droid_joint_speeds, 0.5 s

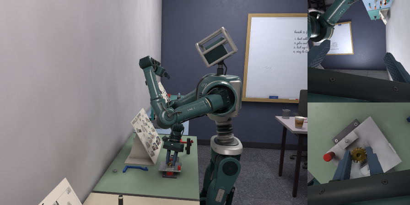R joints 62 -5 -102 94 -131 71 42, 295 166 61, 14 26 -95, 90 -44 0, 30. L joints 70 31 -22 102 -56 88 -42, 377 74 559, -22 -92 -33, 90 -32 30, 110. Torso joints 496. Base. Camera 220 1674 703, 11 -98 -19, -99 -12 1

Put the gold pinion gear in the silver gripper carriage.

[-0.03, 0.00, -0.02, -0.04, -0.02, -0.03, -0.01, 0.59, 0.00, 0.00, 0.00, 0.00, 0.00, 0.00, 0.00, 0.00, 0.000, 0.000, 0.000, 0.000]
